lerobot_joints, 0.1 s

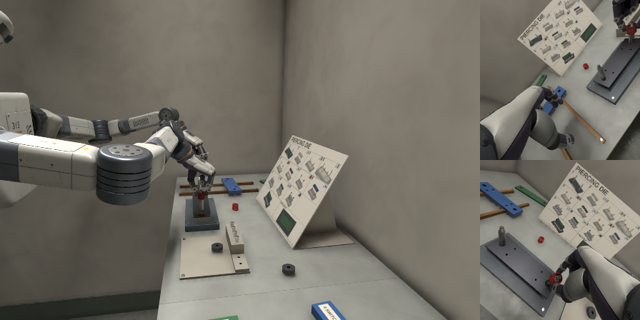R joints 79 20 -82 96 48 -80 75, 596 14 896, -3 9 -100, 100 3 -2, 9, tips 16 30 124, 16 62 126, 6 45 62, -10 43 56, -22 42 51. L joints 62 59 -51 90 78 -67 -4, 620 335 924, 0 0 -100, -88 47 0, 65, tips 15 -7 125, 24 -86 126, 7 -87 126, -10 -40 66, -22 -39 59. Torso joints 622. Base. Camera 431 -903 1209, 30 93 -22, 95 -31 0
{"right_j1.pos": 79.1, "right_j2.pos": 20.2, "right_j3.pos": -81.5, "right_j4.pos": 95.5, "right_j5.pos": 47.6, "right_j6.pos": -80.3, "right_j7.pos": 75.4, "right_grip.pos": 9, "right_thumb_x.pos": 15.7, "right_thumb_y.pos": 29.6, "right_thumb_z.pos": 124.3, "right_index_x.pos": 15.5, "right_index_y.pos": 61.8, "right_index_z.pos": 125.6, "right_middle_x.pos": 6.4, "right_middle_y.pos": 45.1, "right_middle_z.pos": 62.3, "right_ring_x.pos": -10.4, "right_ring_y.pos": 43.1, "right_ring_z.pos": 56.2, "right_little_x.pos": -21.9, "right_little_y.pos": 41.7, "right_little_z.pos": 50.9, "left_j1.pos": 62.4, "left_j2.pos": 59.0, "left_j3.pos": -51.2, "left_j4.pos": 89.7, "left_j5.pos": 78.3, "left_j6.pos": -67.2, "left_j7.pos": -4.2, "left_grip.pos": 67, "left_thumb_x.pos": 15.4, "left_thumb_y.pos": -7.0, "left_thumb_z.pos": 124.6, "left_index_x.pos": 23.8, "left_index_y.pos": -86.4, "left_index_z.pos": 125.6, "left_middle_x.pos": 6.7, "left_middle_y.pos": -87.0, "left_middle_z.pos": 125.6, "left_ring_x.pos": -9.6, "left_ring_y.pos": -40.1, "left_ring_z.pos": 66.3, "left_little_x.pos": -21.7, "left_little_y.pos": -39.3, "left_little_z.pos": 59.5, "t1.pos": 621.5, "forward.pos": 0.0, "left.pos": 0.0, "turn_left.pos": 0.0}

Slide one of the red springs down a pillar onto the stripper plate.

{"right_j1.pos": 74.8, "right_j2.pos": 24.4, "right_j3.pos": -80.2, "right_j4.pos": 97.6, "right_j5.pos": 46.4, "right_j6.pos": -71.8, "right_j7.pos": 78.4, "right_grip.pos": 0, "right_thumb_x.pos": 17.0, "right_thumb_y.pos": 40.5, "right_thumb_z.pos": 121.4, "right_index_x.pos": 16.5, "right_index_y.pos": 51.4, "right_index_z.pos": 122.4, "right_middle_x.pos": 6.4, "right_middle_y.pos": 45.2, "right_middle_z.pos": 62.2, "right_ring_x.pos": -10.7, "right_ring_y.pos": 43.0, "right_ring_z.pos": 55.9, "right_little_x.pos": -21.3, "right_little_y.pos": 41.1, "right_little_z.pos": 50.9, "left_j1.pos": 62.3, "left_j2.pos": 58.9, "left_j3.pos": -51.2, "left_j4.pos": 89.7, "left_j5.pos": 78.3, "left_j6.pos": -67.2, "left_j7.pos": -4.2, "left_grip.pos": 67, "left_thumb_x.pos": 15.3, "left_thumb_y.pos": -7.3, "left_thumb_z.pos": 124.7, "left_index_x.pos": 23.8, "left_index_y.pos": -85.9, "left_index_z.pos": 124.9, "left_middle_x.pos": 6.6, "left_middle_y.pos": -86.9, "left_middle_z.pos": 125.6, "left_ring_x.pos": -9.6, "left_ring_y.pos": -40.1, "left_ring_z.pos": 66.4, "left_little_x.pos": -21.7, "left_little_y.pos": -39.6, "left_little_z.pos": 58.7, "t1.pos": 621.6, "forward.pos": 0.0, "left.pos": 0.1, "turn_left.pos": 0.0}
